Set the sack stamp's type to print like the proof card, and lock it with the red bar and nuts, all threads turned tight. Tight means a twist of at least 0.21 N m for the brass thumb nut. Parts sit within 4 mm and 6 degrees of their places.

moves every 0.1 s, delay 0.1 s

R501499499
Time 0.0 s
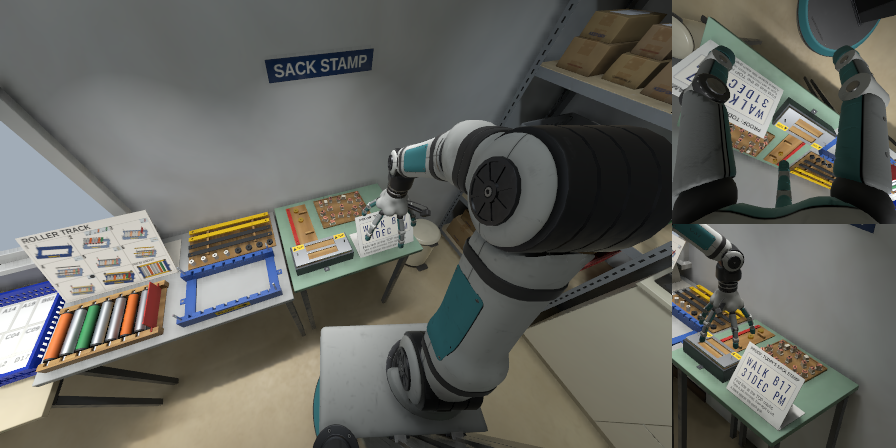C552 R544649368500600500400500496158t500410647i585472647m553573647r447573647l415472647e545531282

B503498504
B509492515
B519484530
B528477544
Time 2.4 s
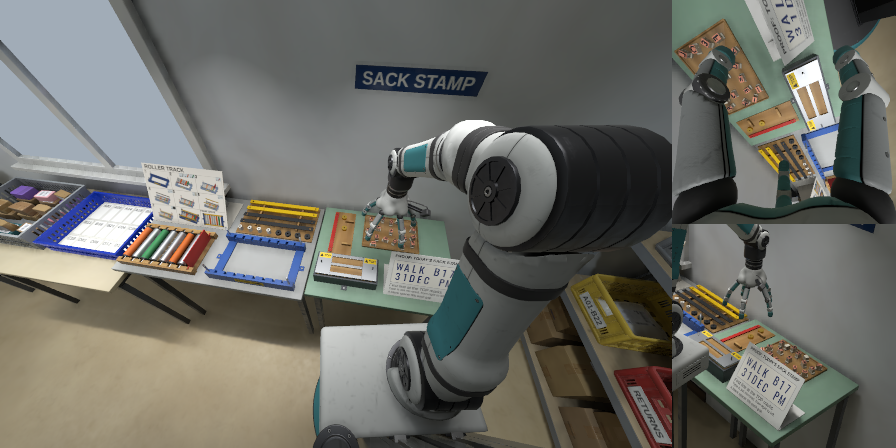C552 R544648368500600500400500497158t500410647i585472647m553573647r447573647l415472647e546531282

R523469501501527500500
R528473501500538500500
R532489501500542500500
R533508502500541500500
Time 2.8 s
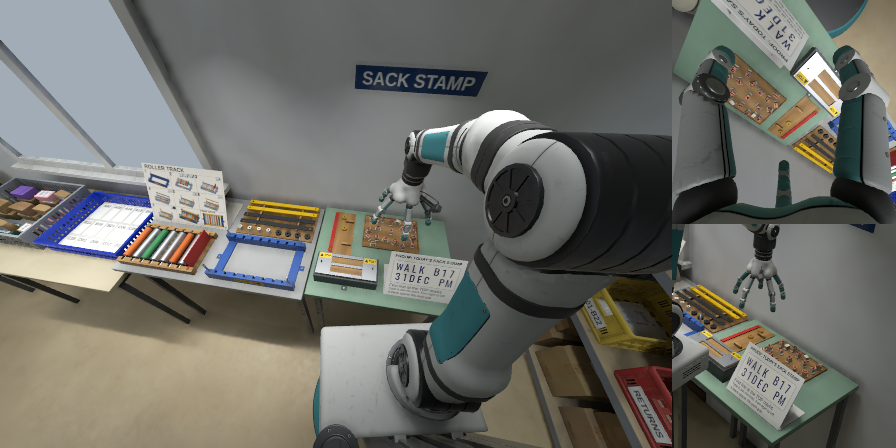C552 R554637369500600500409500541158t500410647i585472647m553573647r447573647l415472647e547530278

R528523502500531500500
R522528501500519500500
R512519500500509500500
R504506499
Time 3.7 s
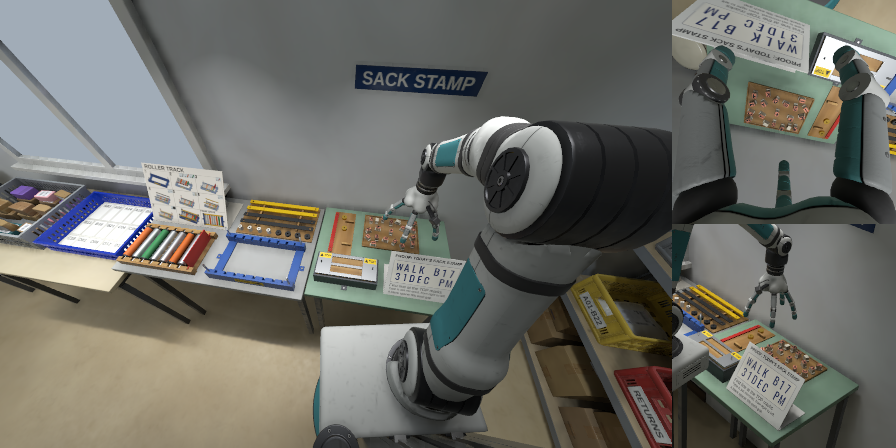C552 R565647370500600500433500574158t500410647i585472647m553573647r447573647l415472647e550532284

R501499498
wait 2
R501499499
hold
R501501499
R501508499e500509499
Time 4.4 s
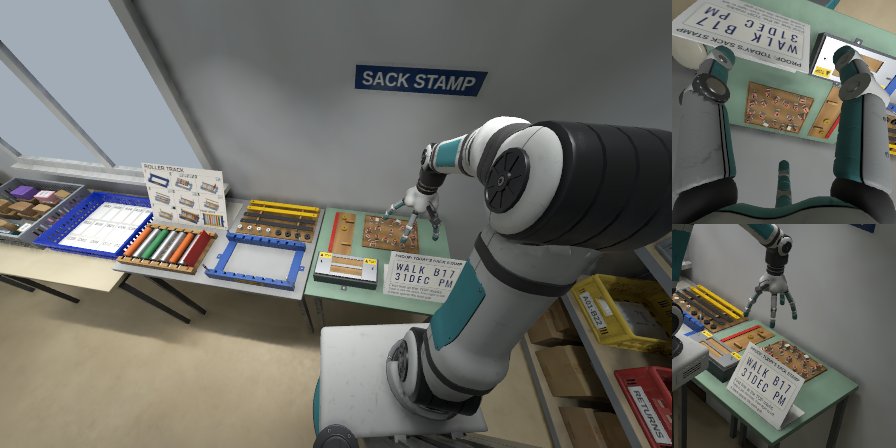C552 R565647370500600500433500574158t500410647i585472647m553573647r447573647l415472647e550532284

R501517499e500518499
R500523498e500523500
R500524499e500522501
R501523499e500522501
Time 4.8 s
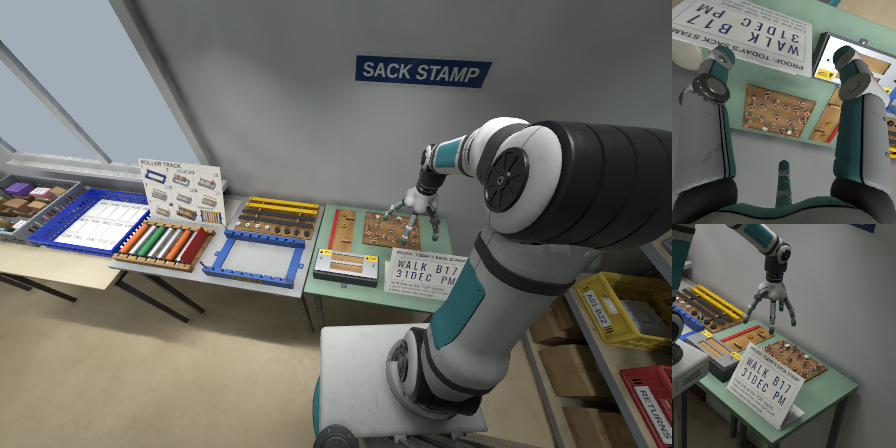C552 R565647370500600500433500574158t500410647i585472647m553573647r447573647l415472647e550532284

R501519499e500521498
R501511499e499515497
hold
hold
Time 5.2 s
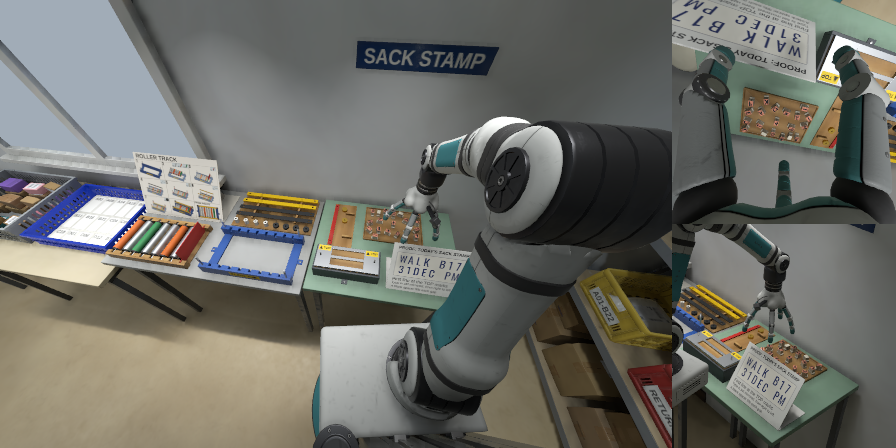C552 R565647370500600500433500574158t500410647i585472647m553573647r447573647l415472647e550532284

hold
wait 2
Rt500506503i497501501m498497501r502498501l503501501
Rt500534510i485506506m491487506r510488506l514507506
Rt500566507i465514510m477470510r524470510l535516510
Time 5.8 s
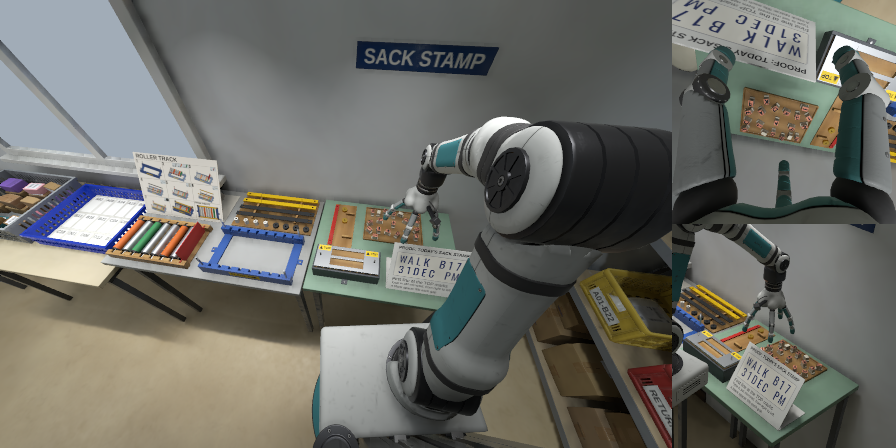C552 R565647370500600500433500574158t500412647i585472647m552572647r447572647l415472647e550532284

Rt500587491i454519508m471461508r532460508l545521508
Rt500579474i458517504m473464504r529463503l543519503
Rm483477500r517478500l526511500
Rt500521486i487505499
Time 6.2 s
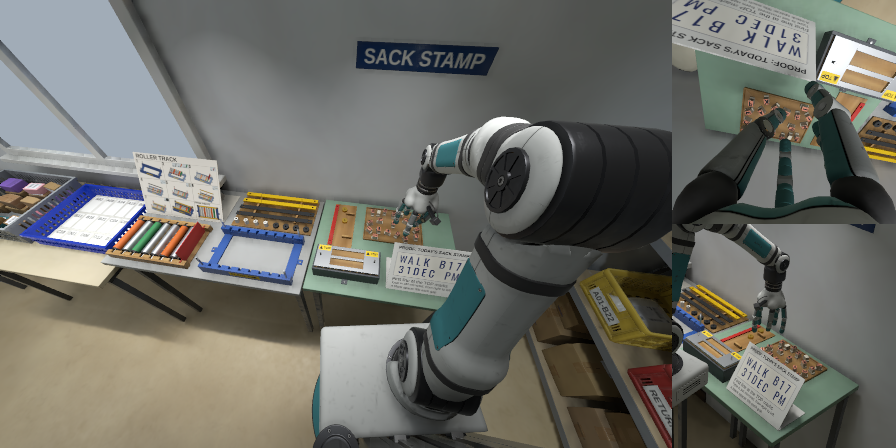C552 R565647370500600500433500574044t500504645i543490657m525536657r477536657l457492657e550532284

Rt500505497i497501499r503496499l506501499
Rt500495504i492501492m494492492r508488491l510501492
Rt500486510i491500476m493490476r503493476l513499476
Rt500482511i495498459m498496459r498499460l505496460
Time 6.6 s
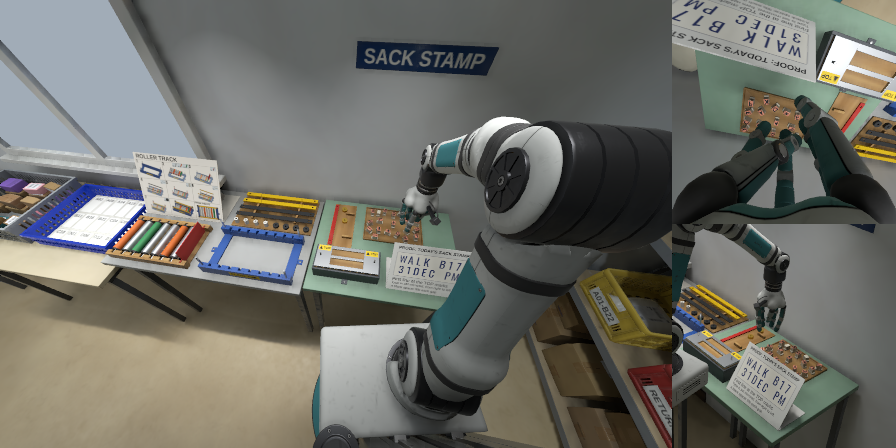C552 R565647370500600500433500574038t500523632i530495656m517524656r485524656l471497656e550532284

Rt500480512i503496465m505506461r495505465l494494462
Rt500484509i507496480m504509475l491495480
Rt500492504m503506491r498504493
Ri504499497m502503498r498503497l496499497
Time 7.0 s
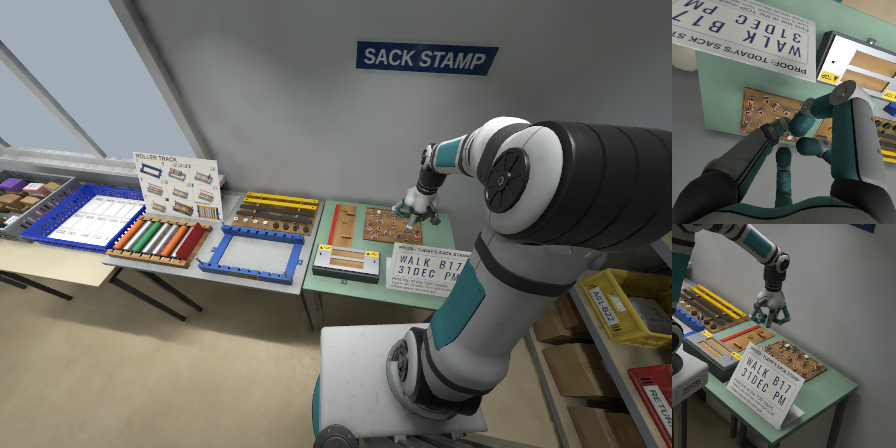C552 R565647370500600500433500574016t500504645i521493615m513517613r486518615l480494613e550532284

Ri503499497r499502496
Rt500491502m495494502r505494502
Rt500484505m495494502r505494502
Rt500484504i500500499m495494502r504494502
